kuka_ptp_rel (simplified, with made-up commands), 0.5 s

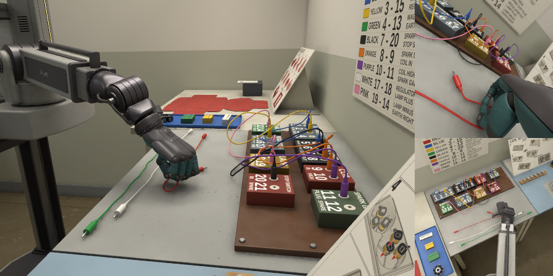R joints 30 84 34 13 -49 -23, 602 -268 3, 0 -1 -100, 97 -22 0, 0, tips 17 40 104, 20 51 102, 7 33 70, -8 29 64, -17 31 56. Torso joints 609. Base. Camera 797 -886 314, -20 93 -30, 98 20 -2

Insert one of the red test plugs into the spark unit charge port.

GRIP(5.3)
SET_thumb({thumb_x -0.7, thumb_y -13.8, thumb_z 3.0})
SET_index({index_x -2.8, index_y 19.2, index_z 5.9})
SET_middle({middle_x -0.5, middle_y 1.4, middle_z 13.0})
SET_ring({ring_x -1.0, ring_y 2.0, ring_z 11.9})
SET_little({little_x -0.7, little_y 0.7, little_z 8.6})
